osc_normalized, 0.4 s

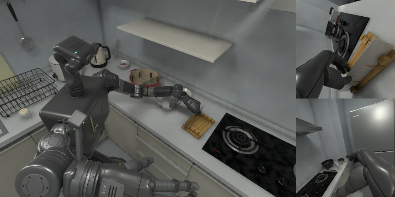R 410 -327 575, 67 54 -50, 74 -55 39, 96, tips 15 -12 123, 21 106 124, 4 106 125, -13 107 122, -28 104 102. L 601 358 91, 39 32 -86, -78 61 -12, 10, tips 15 -34 125, 21 -59 126, 4 -60 125, -9 -38 58, -21 -38 54. Base. Camera 385 -479 907, -11 74 -66, 98 17 3

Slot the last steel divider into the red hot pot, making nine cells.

[0.000, 0.000, 0.000, 0.000, 0.000, 0.000, -1.00, 0.000, 0.000, 0.000, 0.000, 0.000, 0.000, 0.000, 0.000, 0.000, 0.000, 0.000, 0.000, 0.000, 0.000, 0.000, 0.001, -0.001, -0.119, 0.000, 0.000, 0.000, 0.79, 0.000, 0.000, 0.000, 0.000, 0.000, 0.000, 0.000, 0.000, 0.000, 0.000, 0.000, 0.000, 0.000, 0.000, 0.000, 0.000, 0.000, 0.000]
